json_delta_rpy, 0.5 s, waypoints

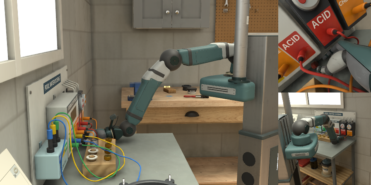R 344 716 19, -23 94 -23, 97 22 -6, 17, tips 15 25 125, 15 69 125, 6 43 74. Base. Camera -852 1364 463, 76 -63 -17, -64 -77 0

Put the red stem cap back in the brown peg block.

{"arm": {"position": {"x": -0.9, "y": 24.6, "z": -3.8}, "rotation": {"roll": -0.4, "pitch": -2.2, "yaw": 1.1}, "thumb": {"thumb_x": 0.2, "thumb_y": 0.1, "thumb_z": 0.0}, "index": {"index_x": -0.2, "index_y": 0.2, "index_z": 0.0}, "middle": {"middle_x": -0.1, "middle_y": 0.0, "middle_z": 0.7}}}
